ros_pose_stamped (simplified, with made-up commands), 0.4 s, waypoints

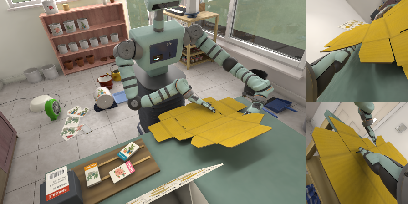R 435 74 746, 26 11 -96, 89 36 29, 30, tips 47 87 63, 22 125 76, 4 135 77. L 674 176 795, 21 -31 -93, -50 78 -38, 25, tips 46 -86 64, 22 -120 82, 4 -129 86. Base. Camera 1093 -465 1467, -75 28 -60, 41 91 -9
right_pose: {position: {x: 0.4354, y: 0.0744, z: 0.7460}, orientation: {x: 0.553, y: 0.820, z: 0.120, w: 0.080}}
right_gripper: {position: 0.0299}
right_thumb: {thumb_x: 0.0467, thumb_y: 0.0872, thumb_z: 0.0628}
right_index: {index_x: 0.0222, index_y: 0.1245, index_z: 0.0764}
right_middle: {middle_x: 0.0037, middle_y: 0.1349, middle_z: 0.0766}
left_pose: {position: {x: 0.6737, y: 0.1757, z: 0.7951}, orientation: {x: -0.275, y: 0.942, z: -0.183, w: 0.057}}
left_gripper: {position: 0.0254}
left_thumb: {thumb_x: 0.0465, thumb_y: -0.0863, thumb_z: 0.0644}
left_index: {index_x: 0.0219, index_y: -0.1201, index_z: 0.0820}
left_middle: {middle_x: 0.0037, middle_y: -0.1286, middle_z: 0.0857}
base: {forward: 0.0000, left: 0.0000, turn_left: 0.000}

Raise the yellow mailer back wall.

right_pose: {position: {x: 0.4362, y: 0.0737, z: 0.7375}, orientation: {x: 0.552, y: 0.825, z: 0.104, w: 0.068}}
right_gripper: {position: 0.0132}
right_index: {index_x: 0.0235, index_y: 0.1172, index_z: 0.0821}
right_middle: {middle_x: 0.0030, middle_y: 0.1242, middle_z: 0.0897}
left_pose: {position: {x: 0.6325, y: 0.1863, z: 0.8572}, orientation: {x: -0.179, y: 0.970, z: -0.162, w: 0.031}}
left_gripper: {position: 0.0249}
left_thumb: {thumb_x: 0.0468, thumb_y: -0.0875, thumb_z: 0.0618}
left_index: {index_x: 0.0228, index_y: -0.1208, index_z: 0.0808}
left_middle: {middle_x: 0.0037, middle_y: -0.1286, middle_z: 0.0851}
base: {forward: -0.0009, left: 0.0000, turn_left: 0.000}
